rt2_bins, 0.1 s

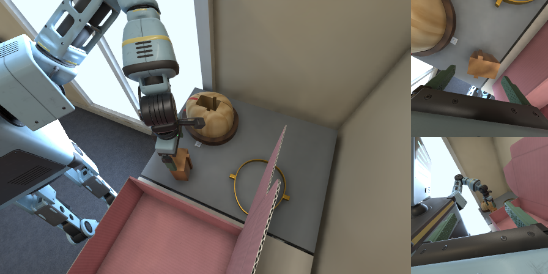R 396 -97 1323, -25 97 -7, 95 23 -21, 110. L 264 456 1002, 0 0 -100, 74 -67 0, 104. Base. Camera 583 386 1596, -44 25 -86, 58 81 -6

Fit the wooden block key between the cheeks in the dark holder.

0 128 128 128 128 128 128 0 128 128 127 128 128 128 13 128 128 128
